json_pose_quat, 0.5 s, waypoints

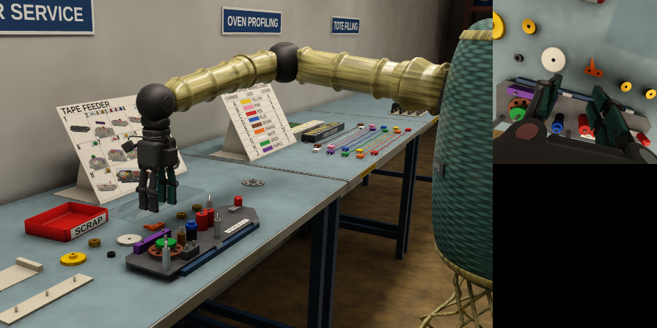R 788 -163 92, 0 0 -100, -47 -89 0, 54. Base. Camera 550 985 488, 3 -97 -25, -100 -3 2
{"arm": {"position": [0.788, -0.163, 0.092], "rotation": [0.000, -0.971, 0.240, -0.001], "gripper": 0.054}, "base": [0.000, 0.000, 0.000]}

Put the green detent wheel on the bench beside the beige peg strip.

{"arm": {"position": [0.747, -0.027, 0.093], "rotation": [0.000, -0.971, 0.240, 0.000]}, "base": [0.000, 0.000, -0.001]}
